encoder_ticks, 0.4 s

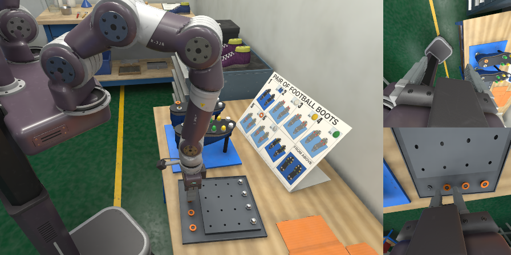R joints 52 54 36 99 -1 -10 -16, 233 -409 55, 0 0 -100, -57 -82 0, 30. L joints -9 9 9 120 0 42 44, 370 137 391, 0 0 -100, 57 -82 0, 94. Torso joints 890. Base. Camera -140 -749 724, 58 53 -62, 69 -72 3
2639,2661,2463,3173,2040,1940,1864,30,1943,2146,2152,3412,2048,2530,2549,94,890,0,0,2048

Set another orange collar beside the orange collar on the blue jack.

2637,2692,2464,3146,2040,1935,1865,30,1943,2146,2152,3412,2048,2530,2550,94,890,0,0,2048
